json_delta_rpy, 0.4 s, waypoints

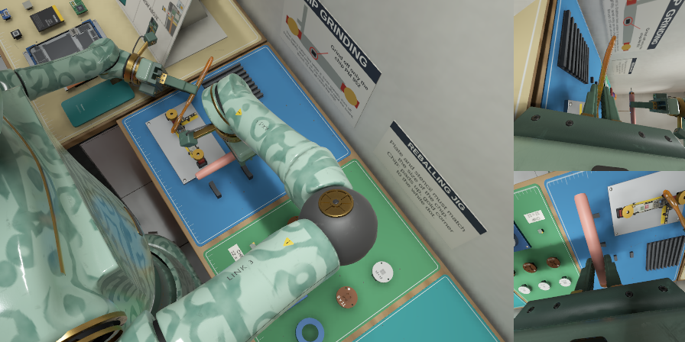R 387 39 142, 7 0 -100, 0 100 0, 19. L 401 263 58, 64 -75 -16, -18 -35 92, 9. Base. Camera 189 -283 990, 23 29 -93, 84 -55 3

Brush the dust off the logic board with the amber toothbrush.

{"right": {"position": {"x": 0.3, "y": 0.0, "z": 0.0}, "grip": 0.00}, "left": {"position": {"x": 14.5, "y": 13.6, "z": -0.6}, "rotation": {"roll": 0.6, "pitch": -0.6, "yaw": -0.2}, "grip": 0.00}, "base": {"forward": -0.1, "left": -0.1, "turn_left": 0.0}}
